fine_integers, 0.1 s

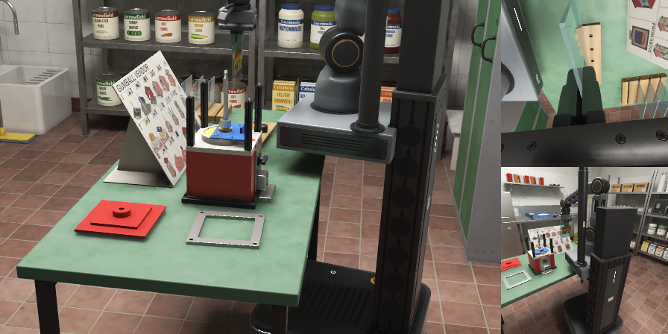R 323 122 321, 0 0 -100, 98 18 0, 2. Base. Camera -375 1891 718, 32 -87 -37, -94 -35 2
32341,12224,32134,20043,24131,-34,220,0,0,0

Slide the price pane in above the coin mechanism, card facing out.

29306,17413,33895,20093,24199,-5,0,12,1,5
